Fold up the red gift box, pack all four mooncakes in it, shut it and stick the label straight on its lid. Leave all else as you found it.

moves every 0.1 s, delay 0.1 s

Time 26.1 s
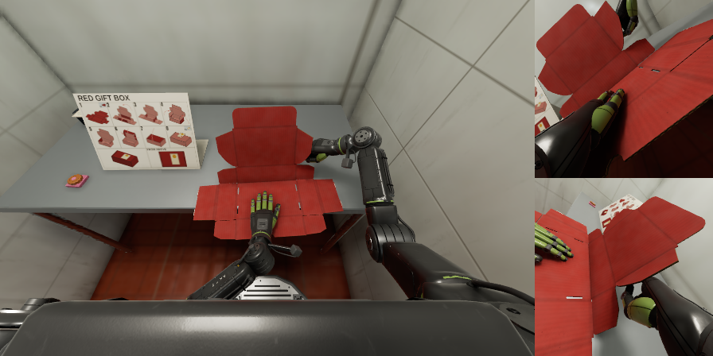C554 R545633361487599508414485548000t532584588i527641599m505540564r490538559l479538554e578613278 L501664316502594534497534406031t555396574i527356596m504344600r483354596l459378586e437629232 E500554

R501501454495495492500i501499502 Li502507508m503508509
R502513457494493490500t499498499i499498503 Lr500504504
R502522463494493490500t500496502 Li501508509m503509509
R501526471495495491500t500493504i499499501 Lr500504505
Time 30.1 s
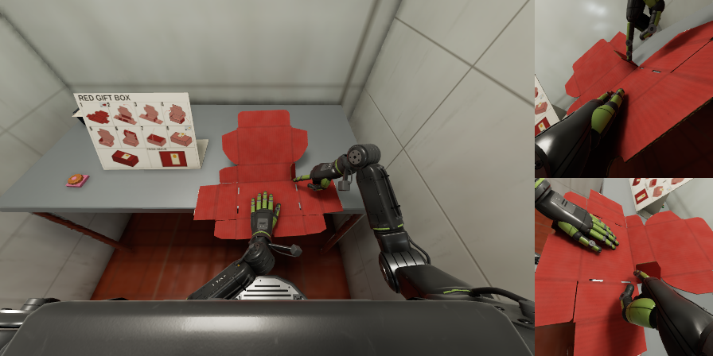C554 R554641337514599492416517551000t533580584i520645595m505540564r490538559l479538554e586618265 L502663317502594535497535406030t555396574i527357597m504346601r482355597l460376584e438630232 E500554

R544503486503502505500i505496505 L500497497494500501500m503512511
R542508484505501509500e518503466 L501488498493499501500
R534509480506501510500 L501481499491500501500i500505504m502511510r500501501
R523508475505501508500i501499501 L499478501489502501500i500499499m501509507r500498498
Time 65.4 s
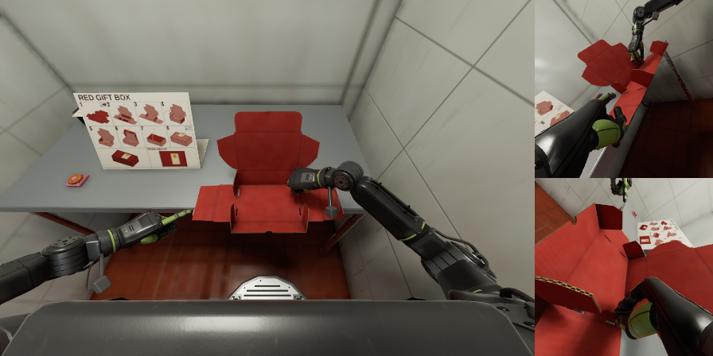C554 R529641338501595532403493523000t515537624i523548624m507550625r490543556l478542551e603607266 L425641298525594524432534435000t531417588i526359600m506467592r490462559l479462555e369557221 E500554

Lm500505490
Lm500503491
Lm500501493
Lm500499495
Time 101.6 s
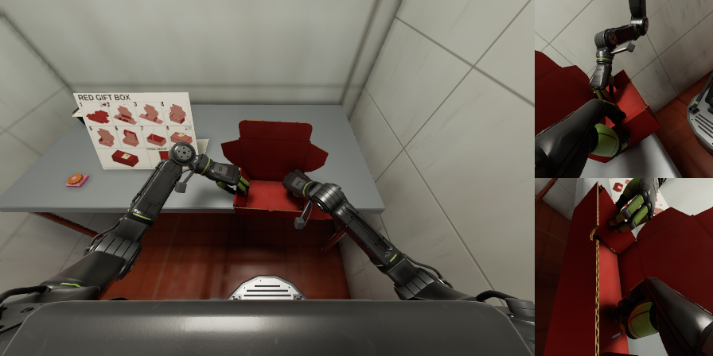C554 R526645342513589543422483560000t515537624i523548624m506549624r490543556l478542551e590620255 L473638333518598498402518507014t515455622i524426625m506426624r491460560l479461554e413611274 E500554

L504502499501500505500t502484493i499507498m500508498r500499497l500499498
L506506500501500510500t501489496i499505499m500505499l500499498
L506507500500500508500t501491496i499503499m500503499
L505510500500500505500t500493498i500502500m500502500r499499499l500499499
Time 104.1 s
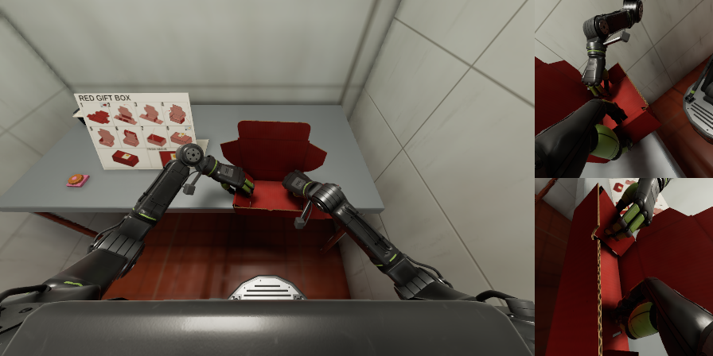C554 R525645342514589543422483560000t515537624i523548624m506549625r490543556l478542551e590620256 L475641335508600503401507508033t514464624i524416625m507415625r490457553l478458551e413611276 E500554

L497517498
Lt498493498m500501500r500500501
hold
L497515498
L497507498495500503500
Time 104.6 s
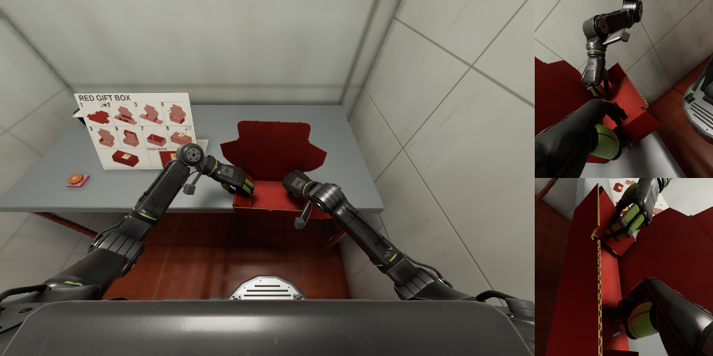C554 R525645342514589543422483560000t515537624i523548624m506549625r490543556l478542551e590620256 L475641335507600503401507508032t514464624i525417625m507417625r490457553l478458551e413611276 E500554

L497500497496500504500
L498496493i499500500
L498494488498499501500i499501500m501501500
L499495482
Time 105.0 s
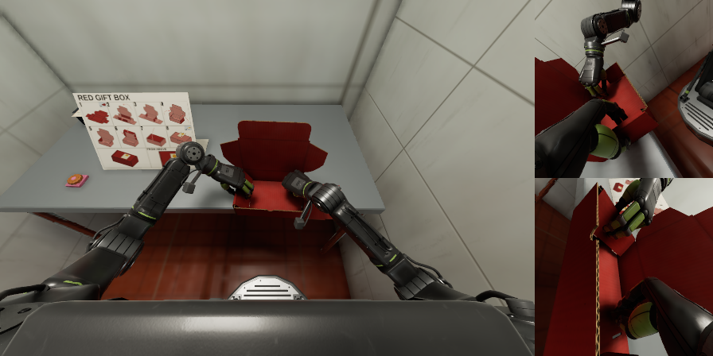C554 R525645341514589543422483560000t515537624i523548624m506549624r490543556l478542551e590620254 L474639331503600500400503507029t511461623i524417625m507417625r490457554l478458551e412610275 E500554

L499498480t500496499i499502500
L499499484i500502500m500502500
L500499489
L500500494i501502500
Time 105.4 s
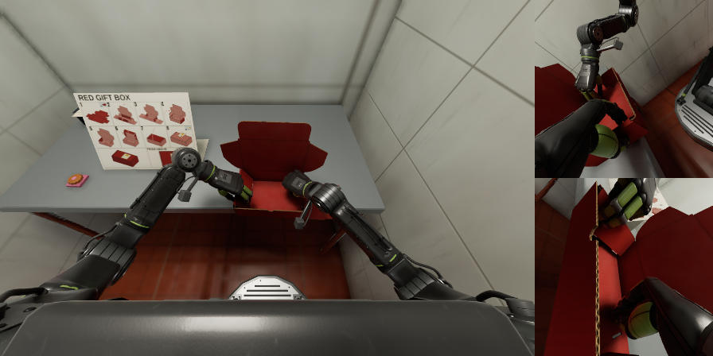C554 R525645342514589543422483560000t515537624i523548624m506549624r490543556l478542551e590620255 L474639325503600500400503507027t510459623i524417625m507417625r490457554l478458551e410611270 E500554

hold
hold
R501504499 L503499509500500502500
R501500500 L504499517500499503500e513498515
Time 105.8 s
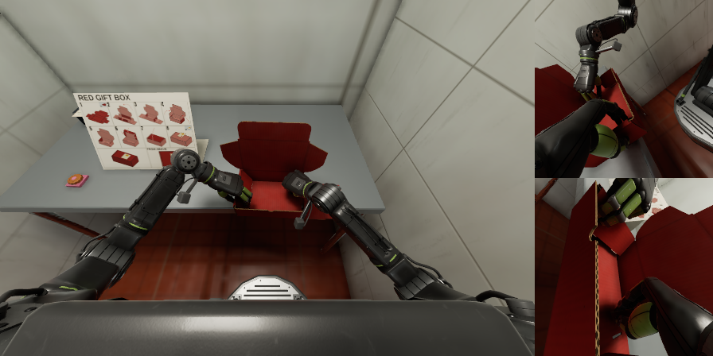C554 R526645342514590542422484560000t515537624i523548624m506549624r490543556l478542551e590620255 L474639326502600500400502507027t511459623i524418625m507417625r490457554l478458551e410611272 E500554

R500498501 L504499518500499502500i499500500m500499500
R499497501 L504499513500499502500m499499500
Rt507529487i496486494m499486492 L503499507i500499500
L502499501501500500500
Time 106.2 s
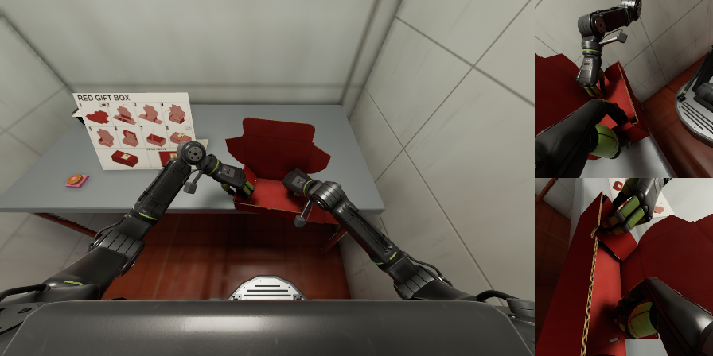C554 R526645342514590541422484560000t517537624i523550625m506548624r490543556l478542551e590619255 L474639331499600499400499506029t511461624i524418625m507416625r490457554l478458551e414610276 E500554

Ri496484492 Lm499502500
Rt507528487i497482491m499487492 Lm499503500
hold
Rt506529487i496484492 Lt504503501i500506501m500500501r500503512l501503508
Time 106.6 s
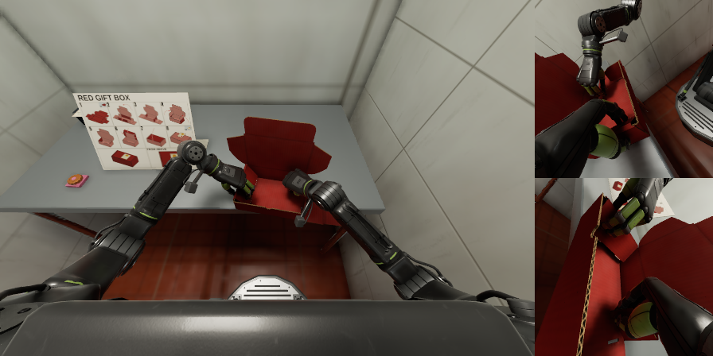C554 R526645342514590541422484560000t517537624i523550625m506547624r490543556l478542551e590619255 L474639331499600500400500506030t511462624i524417625m506416625r490457554l478458551e414610276 E500554

hold
Ri496485493m498486491 L502499500500500501500m500499500
Ri495486493 L502500500500500502500t502490497i499502500m500505499
Lt503476490i499507499m500511498r500499498l500499498
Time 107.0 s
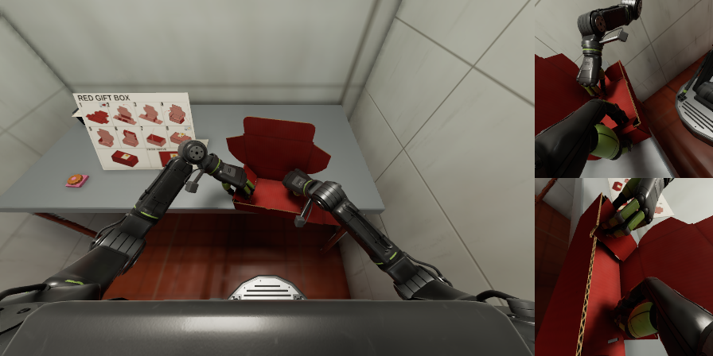C554 R526644342514590541422484560000t517536624i524550625m506547624r490543556l478542551e590620255 L475639331498600499400498506031t514465625i524422626m506417625r490460566l479461559e414610276 E500554

L501499500t504465483i498513497m499516496r500500497l501500497
Rt504530486i494490495m498488492 L502498500501500499500i498513498r500500497l501500497
L502497500501500497500t503470485i499512497m500511497r500500497l501500497
L502497500501499494500t502472485i499510498
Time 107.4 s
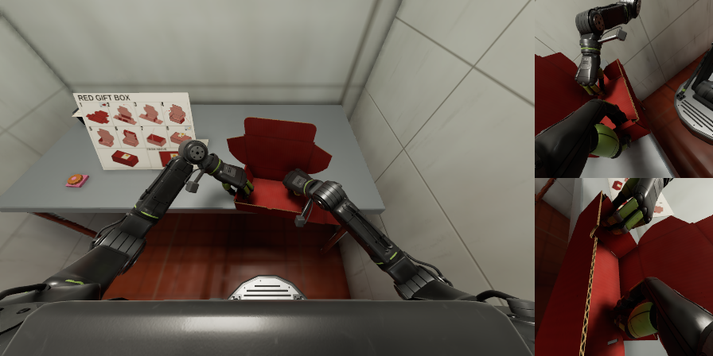C554 R526644342514590541422484561000t517536624i524550625m507547624r490543556l478542551e590619255 L475639331499600500400499506015t515457622i523428625m506426623r490460562l479461556e414610276 E500554

Rt505529487i495484493m498487492 L502497500500499492500t501473486m500508498r500500497l500500498
Ri496483492 L501497500500500492500i499509498l500500498
L501497500500500492500r500500497l500500498
Rt504529487i495486493m499489493 L501497500500500491500l500499498
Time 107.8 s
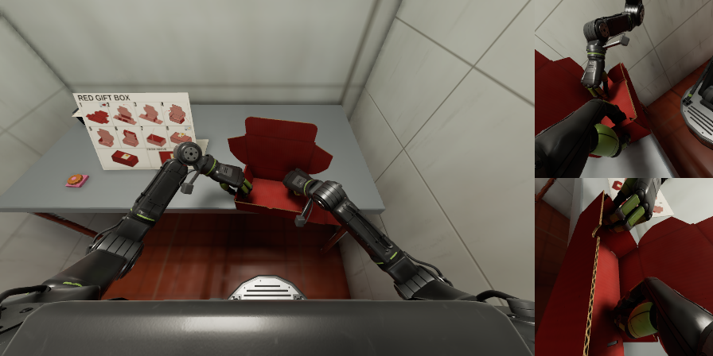C554 R526644342514590541422484561000t517536624i523550625m506547624r490543556l478542551e590619255 L474638331509600500401509506013t515456622i523428625m506426624r490460559l479461553e413611273 E500554

Ri496483492 L501497500500500492500t501475487r500499498
Ri496482491m499489493 L502497500500499493500t500475487r499499498l500499499
L503497500500499495500t500476487m500509498l500499499
Ri495485493m499490494 L503498499500500497500r500499499
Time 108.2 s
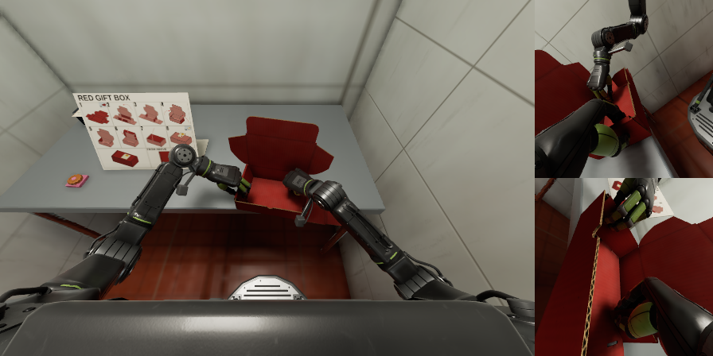C554 R526644342514590541422484561000t517536624i525550625m506546624r490543556l478542551e590619255 L474638332518598499402518505012t514455622i523428625m506426624r490459557l478459552e412612271 E500554

R497500498 Lm500509497r500499499l500499499
Rt503530486i494488494m498489493 Lt500477488r500499499
Ri494491496 Lr500499499
Ri494489495
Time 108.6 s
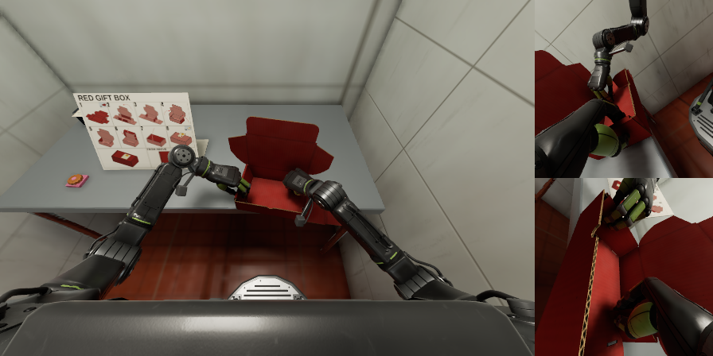C554 R526644342514590541422484561000t517536624i524550625m507546624r490543556l478542551e590619255 L474638331519598499402519505012t514454622i523428625m506426624r490458556l478458551e412612271 E500554

Ri495484492 Lt500477488i500509498
Lt499478488
hold
L503498496500500499500
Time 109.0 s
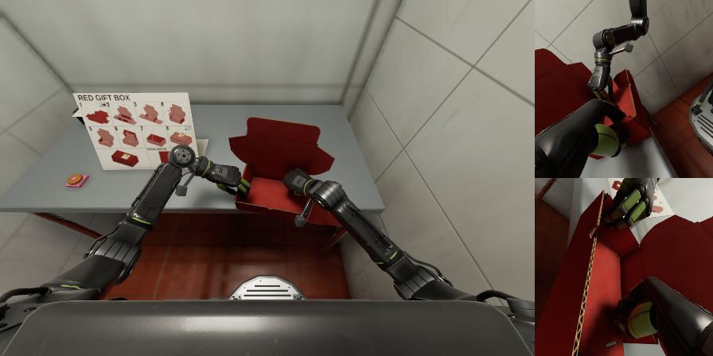C554 R526644342514590541422484561000t517536624i524550625m507546624r490543556l478542551e590619255 L474638331519598499402519505012t513454622i524429625m506426624r490457556l478458551e412612271 E500554

L502499490500498499500
L501499485t499478489
L500500483500498499500t499477488i499511497m500512496
L499500485t498478489i499512497
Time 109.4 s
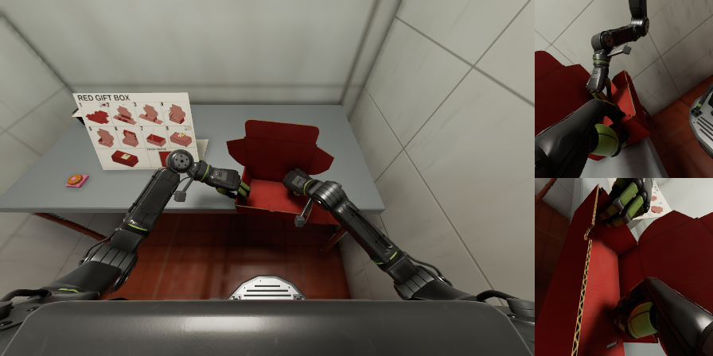C554 R525644342513590541422484560000t517536624i524550625m507546624r490543556l478542551e590620255 L474638326519598500402519502010t514452621i524428625m506426624r490457556l478458551e410614266 E500554

L499499488500500498500i499513497
Rt502529487i495485493m498489493 L499499493500500497500
L499499497500500496500
Ri495484492 L499499498500501495500t497481490i499515497m500513496
